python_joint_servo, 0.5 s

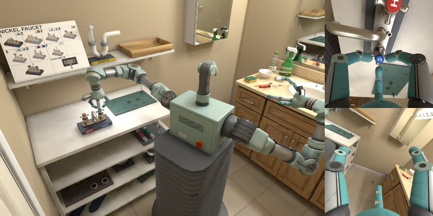R joints 41 46 19 116 -91 101 -134, 398 -249 293, 29 95 -9, 95 -30 -4, 142, tips 0 -82 147, 71 41 147, -71 41 147. L joints 137 75 32 97 -55 -128 163, -188 617 117, 3 3 -100, -44 90 2, 32, tips 0 25 133, 21 -12 133, -21 -12 133. Torso joints 248. Base. Camera -793 -466 861, 63 56 -54, 66 -75 -1
right.servo_j([0.719, 0.795, 0.332, 2.032, -1.584, 1.759, -2.332])
right.gripper.move(0.142)
right.move_thumb(0.000, -0.082, 0.147)
right.move_index(0.071, 0.041, 0.147)
right.move_middle(-0.071, 0.041, 0.147)
left.servo_j([2.383, 1.314, 0.567, 1.693, -0.956, -2.227, 2.848])
left.gripper.move(0.032)
left.move_thumb(0.000, 0.025, 0.133)
left.move_index(0.021, -0.012, 0.133)
left.move_middle(-0.021, -0.012, 0.133)
torso.move(0.248)
base.move(0.000, 0.000, 0.000)

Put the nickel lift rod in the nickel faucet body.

right.servo_j([0.721, 0.795, 0.330, 2.030, -1.584, 1.758, -2.332])
left.servo_j([2.101, 1.123, 0.771, 1.926, -0.938, -2.141, 2.615])
